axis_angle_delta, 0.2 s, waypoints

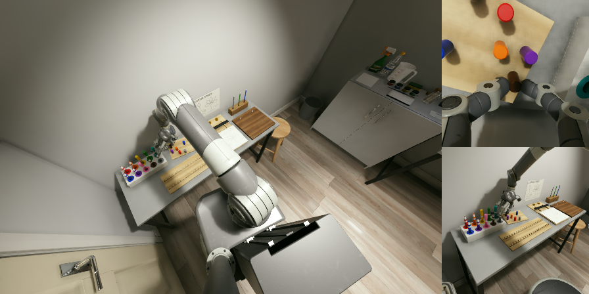R 683 236 804, -6 14 -99, -41 90 15, 12, tips 0 -19 176, 30 119 161, 0 16 178, -30 119 162. Base. Camera 4 130 1703, 48 -21 -85, -40 -92 0

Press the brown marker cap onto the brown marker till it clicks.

position: -0.1 0.1 3.4; gripper: 0.0; thumb: 0.0 1.2 -0.4; index: 0.0 -0.8 0.6; middle: 0.0 -1.8 -0.8; ring: 0.0 -0.8 0.6
base: 0.0 0.0 0.0
